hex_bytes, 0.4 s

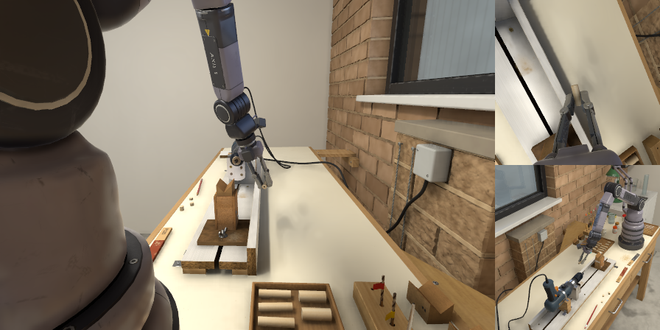R 35 204 626, 34 91 23, 93 -28 -26, 11. Camera 314, -1 25 97, 100 3 0

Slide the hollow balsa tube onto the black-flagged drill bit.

9536CE7C185884360EEDD
